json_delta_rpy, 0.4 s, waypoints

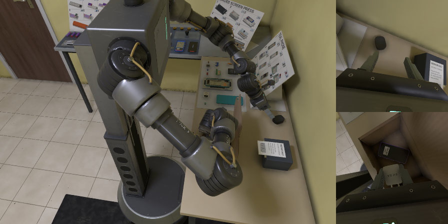R 354 -29 106, 12 39 -92, 96 -28 0, 39. L 627 153 109, 65 -9 -75, 5 -99 16, 70. Base. Camera 296 -702 981, -15 67 -73, 99 16 -5

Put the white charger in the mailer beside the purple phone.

{"right": {"position": {"x": 0.5, "y": 0.2, "z": 0.2}, "grip": 0.27}, "left": {"position": {"x": 36.5, "y": 13.1, "z": -35.7}, "rotation": {"roll": 8.1, "pitch": 2.3, "yaw": 24.8}}}
